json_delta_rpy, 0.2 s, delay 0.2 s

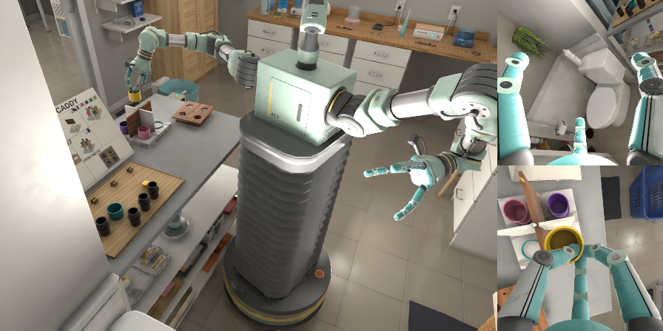R 215 -736 174, 44 -10 -89, -31 -95 -5, 0, tips 0 -8 147, 7 5 146, -6 4 146. L 198 396 320, 85 -49 -21, -53 -80 -29, 142, tips 0 82 147, 71 -41 147, -71 -41 147. Base. Camera 939 545 897, -60 -50 -63, -66 75 5

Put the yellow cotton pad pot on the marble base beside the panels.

{"right": {"position": {"x": -0.6, "y": 0.0, "z": -25.8}}}
